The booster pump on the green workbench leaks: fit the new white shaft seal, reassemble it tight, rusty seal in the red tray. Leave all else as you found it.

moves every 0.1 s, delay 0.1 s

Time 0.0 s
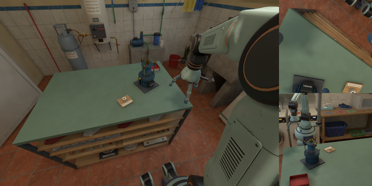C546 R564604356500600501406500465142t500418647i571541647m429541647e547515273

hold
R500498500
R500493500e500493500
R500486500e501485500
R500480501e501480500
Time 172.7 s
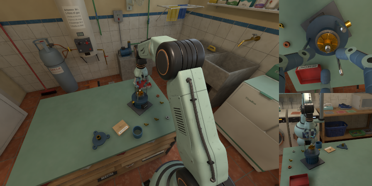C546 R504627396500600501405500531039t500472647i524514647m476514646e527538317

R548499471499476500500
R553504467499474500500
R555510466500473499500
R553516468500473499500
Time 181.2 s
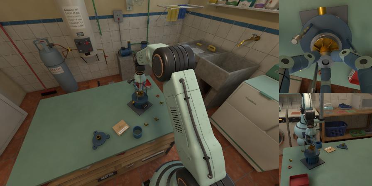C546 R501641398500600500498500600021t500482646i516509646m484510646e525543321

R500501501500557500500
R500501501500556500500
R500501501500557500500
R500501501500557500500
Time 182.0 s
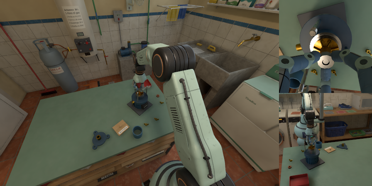C546 R501641398500600500599500489021t500482646i516510646m484510646e525543321

R500501500500553499500
R500501500500534500500
hold
R500501500500502500500
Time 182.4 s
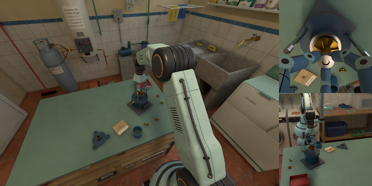C546 R501641398500600500576500435021t500482646i516510646m484510646e525543321

hold
Rt501509496i487493493m512494494
R500500500t500503499i495497498m504498498
Rt500499500i501500500m499500500
R500499500t500497500i502502500m497501500
R500498500500496500500t500495500i504503500m496502500
R500498500500476500500t500493500i506504500m494503500
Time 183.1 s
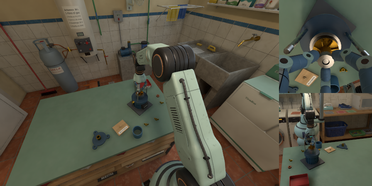C546 R501641398500600500576500435026t500479646i518511647m481511646e525543321

R500499500500454500500t500495500i505502500m496502500
R500499500500444500500i503501500
R500500500500441500500
R500500500500440500500
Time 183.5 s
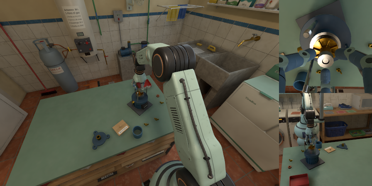C546 R501640398500600500600500497037t500474646i523513647m477513646e525543321

R500500500499441500500
R500500500499442500500
R500500500500441500500
R500500500500441500500
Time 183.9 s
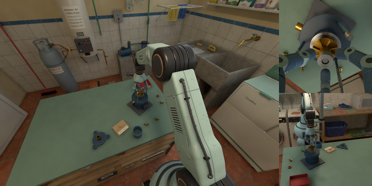C546 R501640398500600500565500576037t500474646i523513647m477513646e525543321

R500500500499442500500
R500500500499441500500
R500501500499441500500m500501501
R500500500500441500500
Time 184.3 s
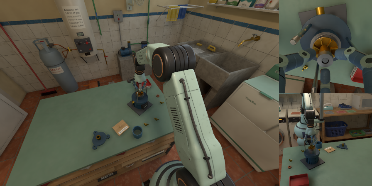C546 R501640398500600500482500598037t500474646i523513647m477513646e525543321

R500500500500440500500
R500500500499441500500
R500500500499441500500
R500500500500441500500
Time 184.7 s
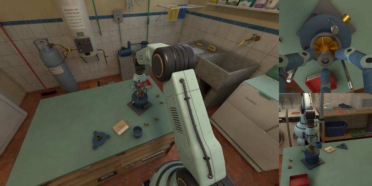C546 R501640398500600500412500548037t500473646i523513647m477513647e525543321

R500500500500441500500
R500500500500442500500
R500500500499441500500
R499501500499442500500
